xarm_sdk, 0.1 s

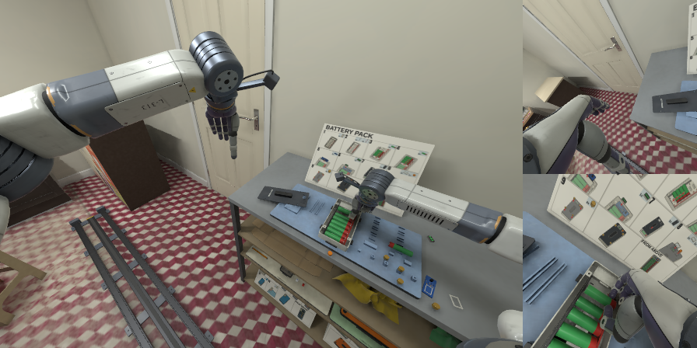R 499 -464 35, -8 16 -98, 63 -76 -17, 6, tips 18 32 107, 18 61 108, 7 45 63, -10 42 56, -22 42 51. L 589 -40 341, 0 0 -100, -100 0 0, 96, tips 15 12 123, 21 -106 124, 4 -106 125, -13 -107 122, -28 -104 102. Base. Camera 135 -20 559, 79 -18 -58, -23 -97 0
right.set_servo_cartesian([499.2, -464.2, 35.1, -170.0, -2.6, 39.5])
right.set_gripper_position(51)
right.move_thumb(17.7, 32.1, 106.6)
right.move_index(18.0, 60.6, 108.2)
right.move_middle(6.7, 45.1, 63.0)
right.move_ring(-10.1, 42.3, 56.3)
right.move_little(-21.8, 41.7, 51.4)
left.set_servo_cartesian([588.9, -39.6, 341.2, 180.0, 0.0, -90.0])
left.set_gripper_position(850)
left.move_thumb(15.0, 12.0, 123.1)
left.move_index(21.1, -105.7, 124.2)
left.move_middle(4.0, -106.2, 125.3)
left.move_ring(-12.6, -106.9, 121.5)
left.move_little(-28.2, -104.4, 102.2)
base.move(0.0, 0.0, 0.0)

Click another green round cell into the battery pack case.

right.set_servo_cartesian([499.3, -464.1, 29.3, -170.0, -2.7, 39.5])
right.set_gripper_position(0)
right.move_thumb(18.7, 44.7, 100.5)
right.move_index(20.1, 49.4, 102.3)
right.move_middle(6.8, 44.3, 62.6)
right.move_ring(-10.6, 41.9, 56.7)
right.move_little(-21.1, 40.8, 52.0)
